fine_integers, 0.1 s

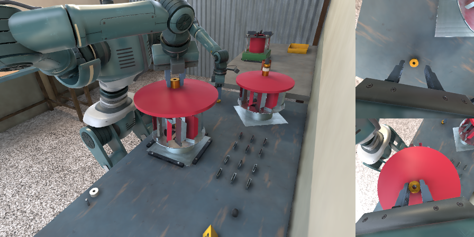R 351 -108 333, -29 36 -89, 77 64 0, 27. L 295 422 50, 0 0 -100, 34 -94 0, 52. Base. Camera 663 -596 561, -46 72 -52, 86 51 -6
35080,-10809,33275,-11417,-24374,-2846,2655,29504,42176,5037,-30920,-5363,19,5225,0,0,0

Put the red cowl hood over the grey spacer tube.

32381,-5835,33688,-11459,-24261,-2990,0,29495,42172,5063,-30928,-5367,11,5225,-17,6,0
